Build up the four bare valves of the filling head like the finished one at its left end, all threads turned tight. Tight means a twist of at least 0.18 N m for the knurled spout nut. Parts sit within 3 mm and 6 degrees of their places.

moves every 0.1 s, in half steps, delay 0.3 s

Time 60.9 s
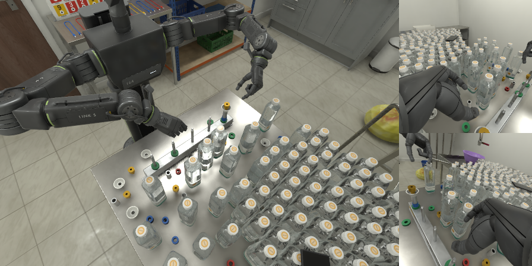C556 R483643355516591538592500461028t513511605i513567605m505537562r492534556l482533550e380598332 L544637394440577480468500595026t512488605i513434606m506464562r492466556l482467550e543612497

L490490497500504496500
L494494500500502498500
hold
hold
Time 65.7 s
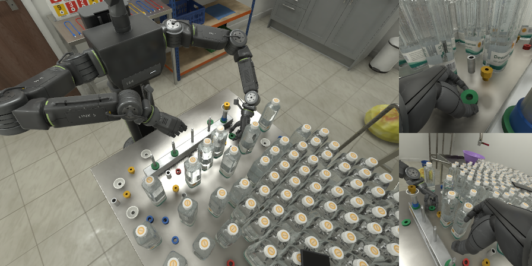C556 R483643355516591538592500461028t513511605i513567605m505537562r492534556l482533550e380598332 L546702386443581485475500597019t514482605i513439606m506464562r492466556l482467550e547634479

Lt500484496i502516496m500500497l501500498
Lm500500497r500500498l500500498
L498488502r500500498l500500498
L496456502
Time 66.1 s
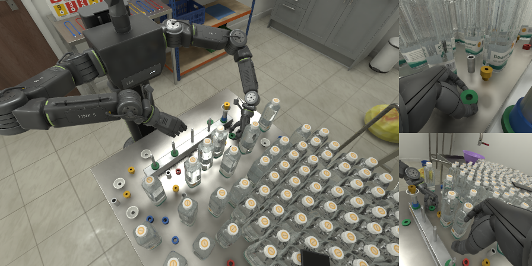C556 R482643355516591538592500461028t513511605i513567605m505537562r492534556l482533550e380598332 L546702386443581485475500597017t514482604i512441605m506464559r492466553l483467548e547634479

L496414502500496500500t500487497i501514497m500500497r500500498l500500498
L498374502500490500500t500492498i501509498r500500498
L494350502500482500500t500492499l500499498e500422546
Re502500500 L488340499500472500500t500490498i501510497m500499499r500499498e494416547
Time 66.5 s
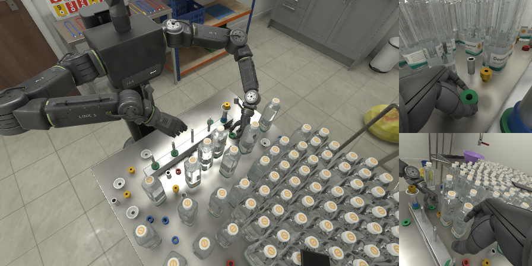C556 R483643355516591538592500461028t513511605i513567605m505537562r492534556l482533550e380598332 L546699387443581485475500597017t513481604i513441606m506464557r492467551l482467546e547633479

L471344494500464500500t501488497i501511497m500499499
L447358488500460500500t501486497i501512497l500499499
L418380479500456502500t501485497i502514497r500499499e490438521
L389410469500454502500t501484496i502515496e496448494
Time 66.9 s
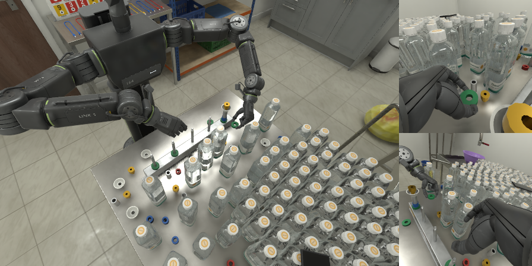C556 R483643355516591538592500461028t513511605i513567605m505537562r492534556l482533550e380598332 L545676386446581479465500594018t513482605i513441605m506463554r492466549l482466544e547621486

L368442463500454502500i502516496
L358472458498454500500r499499499
L354492454496456500500
L353506452494458500500
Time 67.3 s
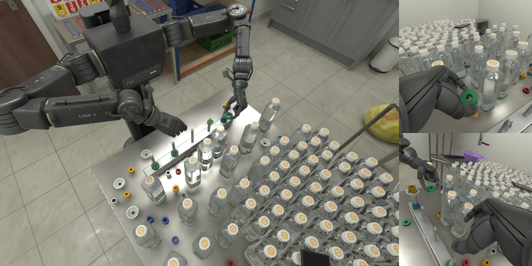C556 R483643355516591538592500461028t513511605i513567605m505537562r492534556l482533550e380598332 L532658383452582468443499582017t513481604i513441605m506463553r492465548l482465543e545610491

L364514455494464502500e501496345
L387524465494472502500e492504356
L418526477496482502500
L453518488
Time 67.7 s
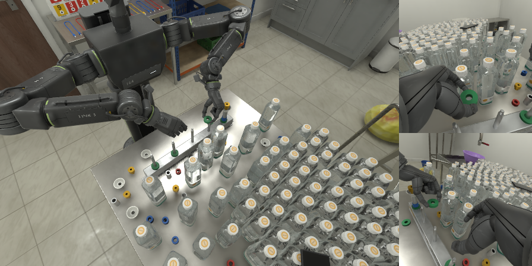C556 R483643355516591538592500461028t513511605i513567605m505537562r492534556l482533550e380598332 L509657375462582457425500567017t513481604i512441605m506463553r491464547l482465543e547607477

L480508498500496500500t501489498i502511498m500500499r500499500
Lt500493499i501507499
Lm500500501r500500501
Li501508498l500500501
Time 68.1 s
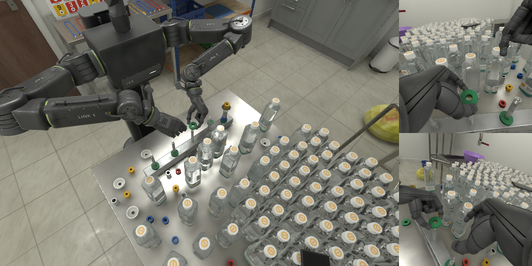C556 R482643354516591538592500461028t513511605i513567605m505537562r492534556l482533550e380598332 L497660371465581452419500559017t513481604i512441605m506463553r491464547l482465543e546608457

L500500500
hold
L498504500
L498512502
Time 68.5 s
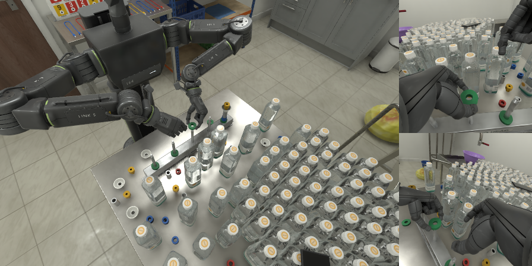C556 R483643355516591538592500461028t513511605i513567605m505537562r492534556l482533550e380598332 L496661371466581452419500558018t513482605i513441605m506463554r491464548l482465543e545608456

L496522502
L498530502
L498534502
L500538502
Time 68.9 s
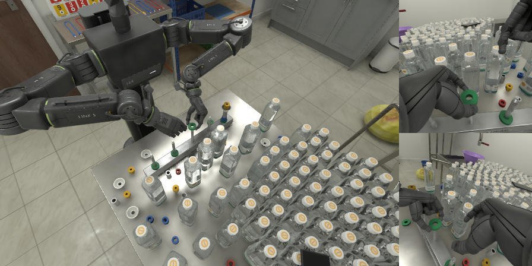C556 R483643354516591538592500461028t513511605i513567605m505537562r492534556l482533550e380598332 L496661371466581452419500558018t513482605i513441605m506463554r491464548l481465544e545608455

L498546502e499528488
L498556502e499532486
L498566502
L498572502
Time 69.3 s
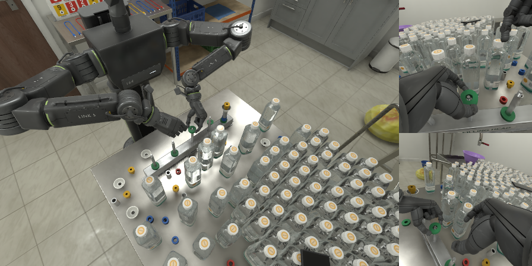C556 R483643354516591538592500461028t513511605i513567605m505537562r492534556l482533550e380598332 L496667371466581452419500558018t513482605i513441605m506463554r491464548l481465544e546612454

L498574502
L498574502e497552490
L498566502e495546490
L498550502e495534492
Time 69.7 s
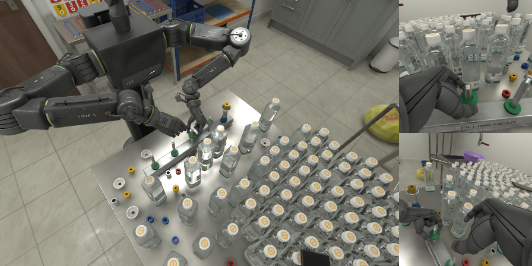C556 R483643354516591538592500461028t513511605i513567605m505537562r492534556l482533550e380598332 L496678371466581452419500558018t513482605i513441605m506463554r491464548l481465544e546618453

L498532502e498522496
Le498510496
Lt502492499m500500501r500500501
hold
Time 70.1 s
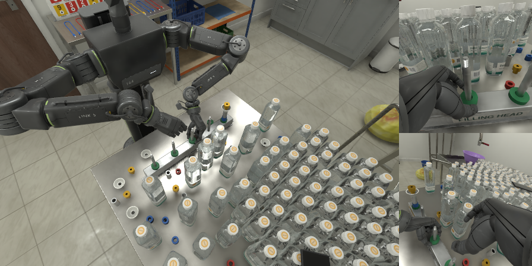C556 R483643354516591538592500461028t513511605i513567605m505537562r492534556l482533550e380598332 L496688371466581452419500558018t513482605i513441605m506463554r491464548l481465544e545626451

hold
L500502502t501495499i500504499
Lt500499500i500501500m500500499r500500499
Lt500501500i500499500
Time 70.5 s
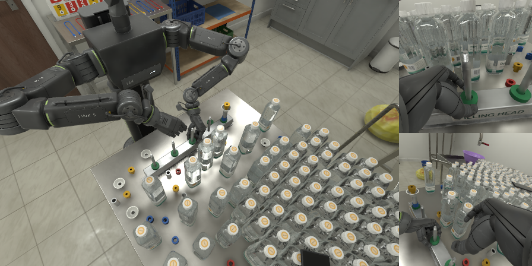C556 R483643355516591538592500461028t513511605i513567605m505537562r492534556l482533550e380598332 L496690371466581452419500558018t513482605i513441605m506463555r491464549l481465544e545627451

L498496500t499502500i500498500
L498472500t500502500i500497500
L498440500504504496500t500503500i500497500e504450500
L500404498509512489500t500505500i500495500m500501503r500501502l500501502e502412502
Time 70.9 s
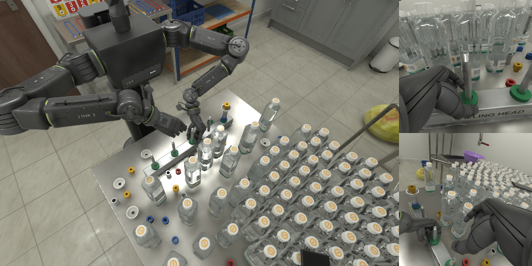C556 R482643355516591538592500461028t513511605i513567605m505537562r492534556l482533550e380598332 L496690371466581452419500558020t514484605i513440605m506463554r491464548l481465544e545627451

L502380496516520481500m500500505r500502503e496382500
L505370492524526474500m500501506r500502503e486368499
L511372487528530472500t499500500i500498500m500500505r500502503l501501503e476364502
L520376478532534469500
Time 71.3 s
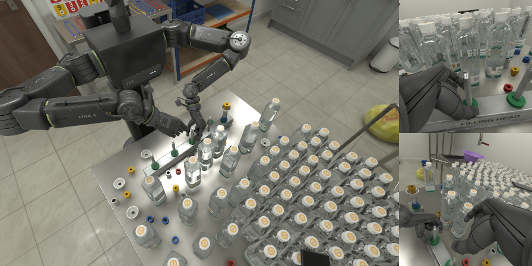C556 R483643354516591538592500461028t513511605i513567605m505537562r492534556l482533550e380598332 L497680370467583456421501561026t513487605i513435605m506463555r491465549l481466545e545621451

L530382469532534469500m499500502r500500502
L541390458530532471500l500500501
L550404452524528474500m500500501r500500501l500500501
L556424451518522480500r500500501l500500501
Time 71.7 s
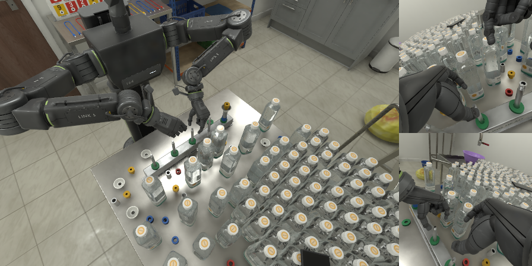C556 R482643354516591538592500461028t513511605i513567605m505537562r492534556l482533550e380598332 L499660368476594474432503574028t512488605i513433605m506463561r491467553l482467548e542600451

L552446455511514487500r500500501l500500501
L538468471505508494500
Lr500499501l501500501
hold
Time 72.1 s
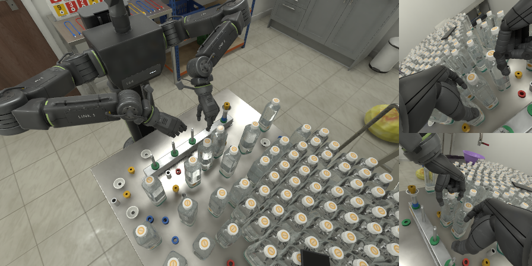C556 R482643354516591538592500461028t513511605i513567605m505537562r492534556l482533550e380598332 L508646361486599490444500583028t512488605i513433605m505463562r491467554l482467549e537587451

hold
hold
hold
hold
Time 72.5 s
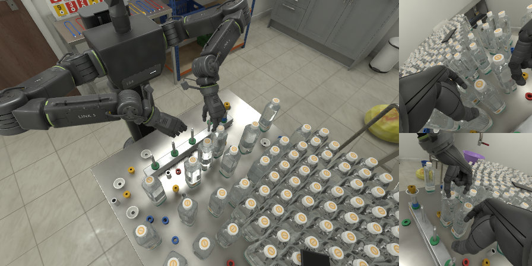C556 R483643354516591538592500461028t513511605i513567605m505537562r492534556l482533550e380598332 L511643358488599492447500584028t512488605i513433605m505463562r492466555l482467550e537587450

hold
L500500504
hold
hold
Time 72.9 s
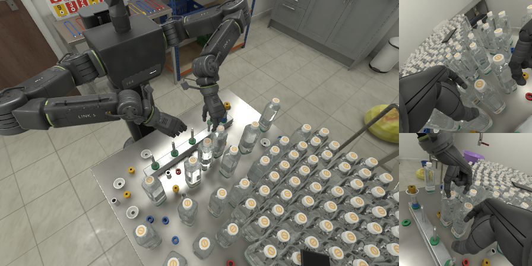C556 R482643354516591538592500461028t513511605i513567605m505537562r492534556l482533550e380598332 L511643358488599492446500584028t512488605i513433605m505463562r492466555l482467550e537587450

L500500502
hold
hold
R498496502 L498496502e496490498
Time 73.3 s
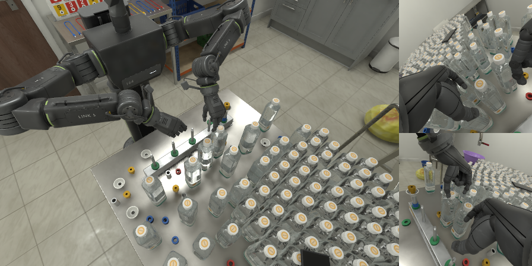C556 R482643354516591538592500461028t513511605i513567605m505537562r492534556l482533550e380598332 L512643358488599492446500584028t512488605i513433605m505463562r492466555l482467550e537587450

R498486502e502490500 L498488502e496482498
R498472502e502476500 L498474502e498470498
R498458502e504462500 L498458502e500460498
R500444502e504450500 L500442502e500450498
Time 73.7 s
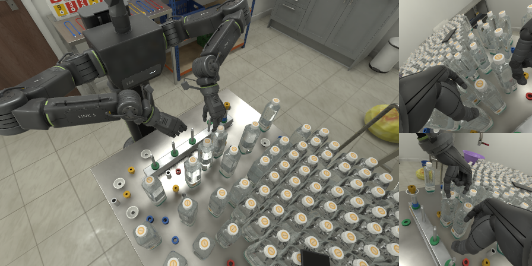C556 R482643354516591538592500461028t513511605i513567605m505537562r492534556l482533550e380598332 L512643358488599492446500584028t512488605i513433605m505463562r492466555l482467550e537587450

R500434502e502444500 L500432504e500444500
R500432502e502442500 L500432504e500442500
R498436502e502442500 L498436504e500442498
R498438502e502442500 L498438502e500442496
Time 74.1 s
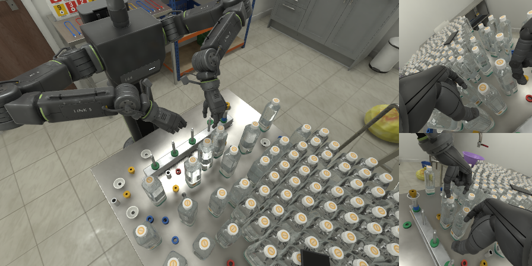C556 R482637354516591538592500461028t513511605i513567605m505537562r492534556l482533550e380593332 L512637358488599492446500584028t512488605i513433605m505463562r492466555l482467550e536581450

R498440502e502442500 L498440502e500442496
R498442502e504442500 L500442502e500442496
R500440502e504442500 L500440502e500442496
R500440504e504442500 L500440502e500442496
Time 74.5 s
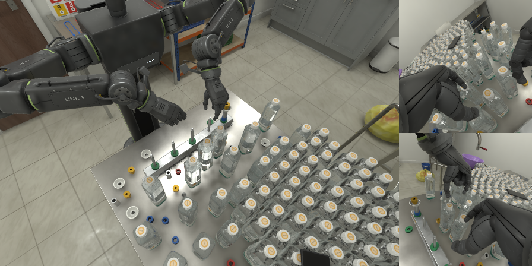C556 R482625354516591538592500461028t513511605i513567605m505537562r492534556l482533550e380583332 L512625358488599492446500584028t512488605i513433605m505463562r492466555l482467550e536571450

R500440504e504442500 L498440502e500442496
R498440504e502442500 L498440502e500442496
R498440502e502442500 L498440502e500444496
R498444502e502444500 L498444502e500446496
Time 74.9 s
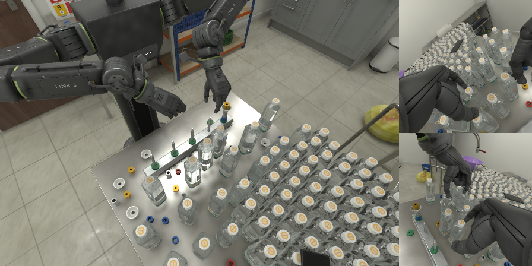C556 R483616354516591538592500461028t513511605i513567605m505537562r492534556l482533550e380573332 L512616358488599492446500584028t512488605i513433605m505463562r492466555l482467550e536561450

R498452502e504448498 L498452502e502450496
R498466502e504458498 L500464502e501458494
R498480502
hold
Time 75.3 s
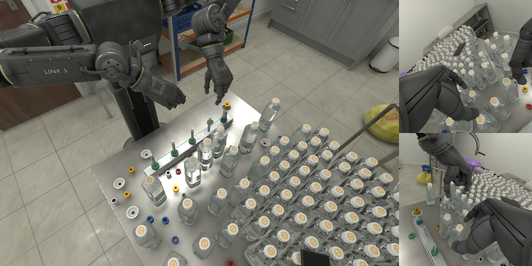C556 R482606354516591538592500461028t513511605i513567605m505537562r492534556l482533550e380564332 L512607358488599492446500584028t512488605i513433605m505463562r492466555l482467550e536552450

hold
hold
B500499500
L498498504 B500492501
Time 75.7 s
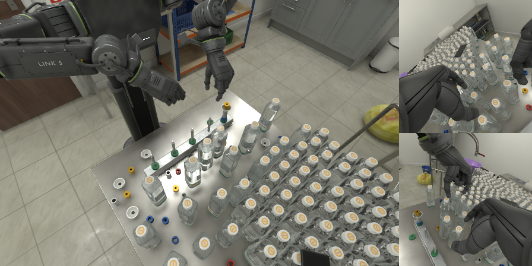C556 R482603354516591538592500461028t513511605i513567605m505537562r492534556l482533550e380558332 L512603358488599492446500584028t512488605i513433605m505463562r492466555l482467550e536546450

B500482502
B500477503
B500484502
hold
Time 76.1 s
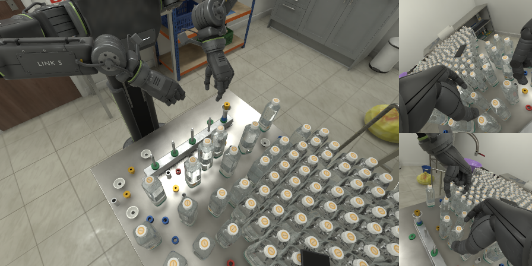C556 R482603354516591538592500461028t513511605i513567605m505537562r492534556l482533550e379558332 L512603358488599492446500584028t512488605i513433605m505463562r492466555l482467550e536546449

hold
hold
L509498511
hold
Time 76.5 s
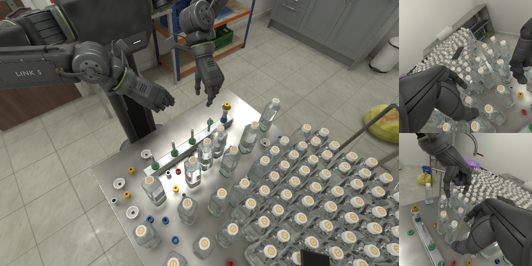C556 R475603348516591538592500462028t513511605i513567605m505537562r492534556l482533550e375558327 L505603353489599493446500584028t512488605i513433605m505463562r492466555l482467550e531546446

hold
hold
hold
hold
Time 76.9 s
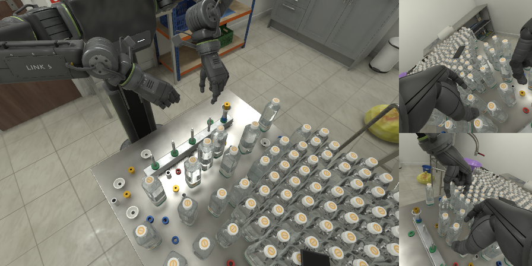C556 R478603351515591538592500462028t513511605i513567605m505537562r492534556l482533550e375558327 L508603355488599492446500584028t512488605i513433605m505463562r492466555l482467550e531546446

hold
hold
hold
L502524524t500501500
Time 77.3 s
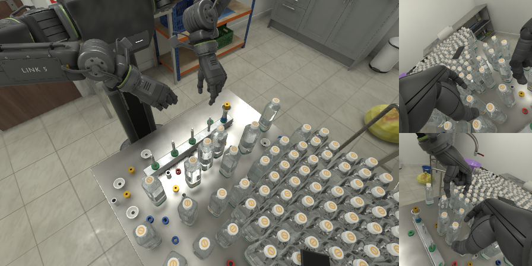C556 R477603350516591538592500462028t513511605i513567605m505537562r492534556l482533550e375558327 L507603354488599492446500584028t512488605i513433605m505463562r492466555l482467550e531546446

L506550548
L514584577
L520602595
L523614602e536560569
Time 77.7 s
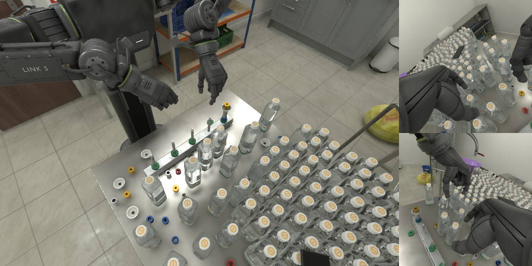C556 R477603350516591538592500462028t513511605i513567605m505537562r492534556l482533550e375558327 L507604355488599492446500584028t512488605i513433605m505463562r492466555l482467550e531546446

L523618606500498500500
L521618605496486502500
L519616603491474507500i500499500
L520612601487462509500e517612587
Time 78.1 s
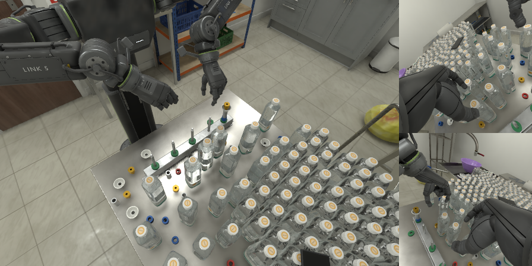C556 R478603350516591538592500462028t513511605i513567605m505537562r492534556l482533550e375558327 L511621370488599492446501584029t512489605i513433605m505463562r492466555l482467550e537554456

L520608599483454511500
L520604597481448512500
L518600595481446512500e489594583
L516600593479444512500
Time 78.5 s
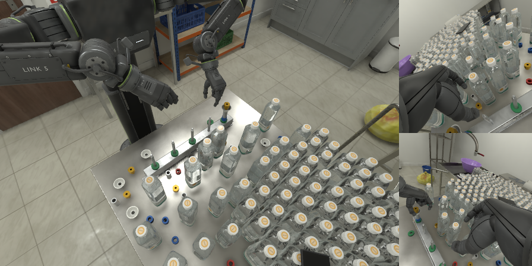C556 R477603350516591538592500462028t513511605i513567605m505537562r492534556l482533550e375558327 L514640386486598485434502575029t512489605i513432605m505463562r492466555l482467550e541569470

L513602589479444512500
L511608585479444512500
L508616578481446512500e478576528
L505624562481450510500e477588512
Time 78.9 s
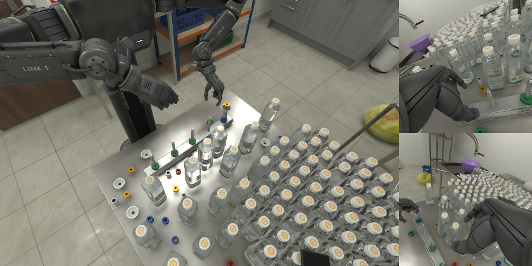C556 R478603350516591538592500462028t513511605i513567605m505537562r492534556l482533550e375558327 L517657401486594470414504552029t512489605i513432605m505463562r492466555l482467550e540585484

L500628542483454509500e474600498
L496618520487464507500e473598486
L492600501492476505500e472588482
L492564495e479560486
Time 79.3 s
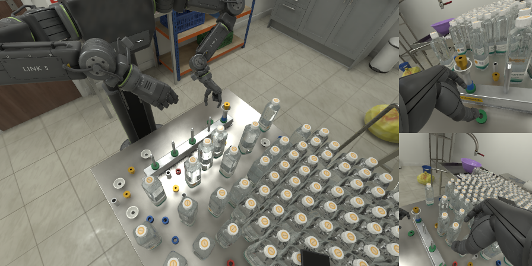C556 R478603350516591538592500462028t513511605i513567605m505537562r492534556l482533550e375558327 L519676412491589456403502524029t512489605i513432605m505463562r492466555l482467550e537597490

L494534495498494502500
hold
hold
hold
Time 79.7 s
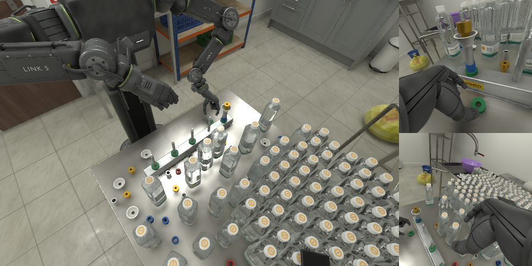C556 R478603350516591538592500462028t513511605i513567605m505537562r492534556l482533550e375558327 L519691413495587451401500511029t512489605i513432605m505463562r492466555l482467550e533612488

hold
hold
L498498500
L498496500
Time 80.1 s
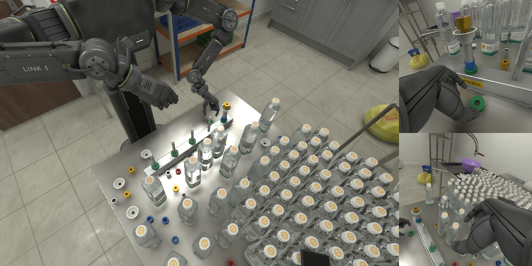C556 R478603350516591538592500462028t513511605i513567605m505537562r492534556l482533550e375558327 L519692412495587450400500510029t512489605i513432605m505463562r492466555l482467550e532613487

hold
hold
hold
hold
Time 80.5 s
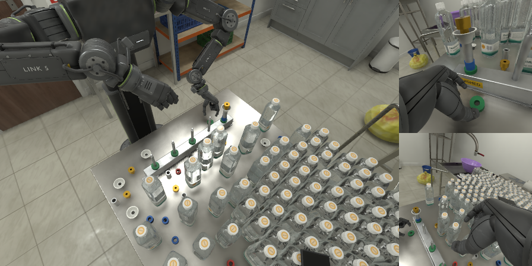C556 R478603350516591538592500462028t513511605i513567605m505537562r492534556l482533550e375558327 L519692412495587450400500510029t512489605i513432605m505463562r492466555l482467550e532613487

L500516494
L499534488e487530491
L499546484e479542492
L499548486e476544496
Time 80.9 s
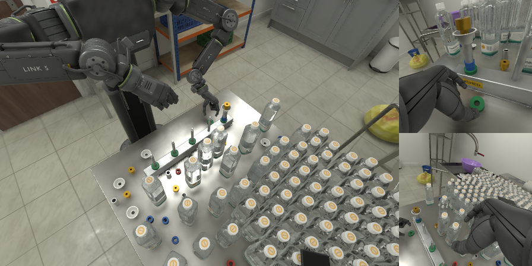C556 R478603350516591538592500462028t513511605i513567605m505537562r492534556l482533550e375558327 L519692412495587450400500510029t512489605i513432605m505463562r492466555l482467550e532613487

L499540488
L499530492t501497500i500503500
L500520494t501495500i500505500
Lt500495500
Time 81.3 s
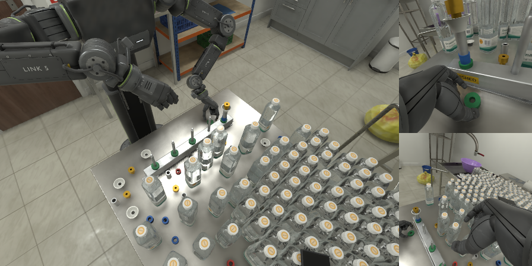C556 R478603350516591538592500462028t513511605i513567605m505537562r492534556l482533550e375558327 L519699409495587450400500510029t512489605i513432605m505463562r492466555l482467550e530618486

Lt500495500i500505500
Lt499495500i500504500
L500504500i500504500
Lt499494499i500504500
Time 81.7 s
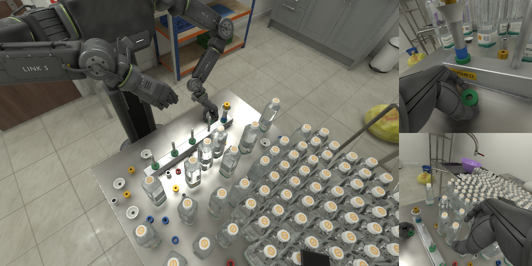C556 R477603350516591538592500462028t513511605i513567605m505537562r492534556l482533550e375558327 L519702409495587450400500510024t514486605i513436605m505463562r492466555l482467550e528621485

Li500504500
Lt499497499i500504500
Lt499495499i500504499
Lt500489498i501509498m500500498r500500498l500500498
